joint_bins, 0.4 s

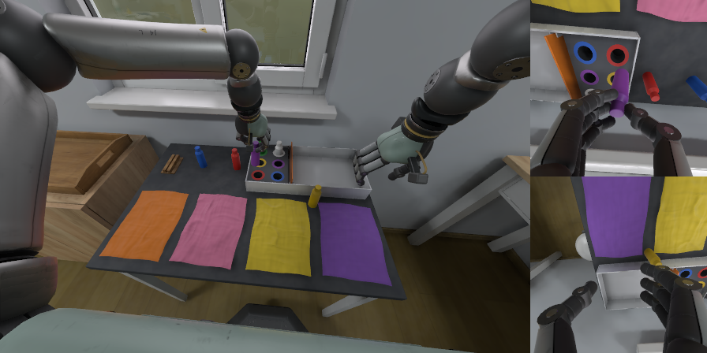R joints 149 45 -130 125 -70 25 73, 467 -248 231, 17 0 -98, 1 100 0, 62, tips 0 -41 145, 23 39 146, 0 39 146, -23 39 146. L joints 118 21 -109 96 -72 4 74, 626 83 183, 37 -1 -93, 1 100 -1, 16, tips 0 16 144, 23 -10 145, 0 -18 147, -23 -11 145. Torso joints 606. Base. Head 5 48. Camera 133 6 571, 66 6 -75, 9 -100 0

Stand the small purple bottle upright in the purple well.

128 128 128 128 128 128 128 127 128 128 128 128 128 128 128 128 128 128 128 128 122 89 126 82 131 137 124 3 128 128 128 128 128 128 128 128 128 128 128 128 128 128 128 128 128 128
